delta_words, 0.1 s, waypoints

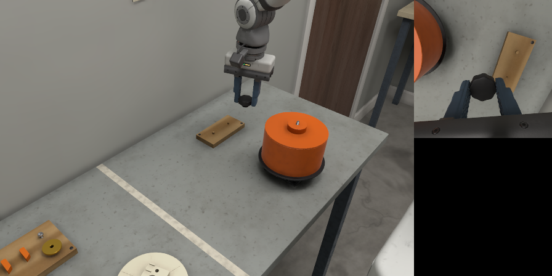R 105 498 826, -1 100 1, -93 -2 36, 34. Base. Camera 632, 1 60 80, 100 -1 0

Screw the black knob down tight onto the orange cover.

R right 35 up 34 near 37 ccw 17 tipright 1 close 10 B500500500
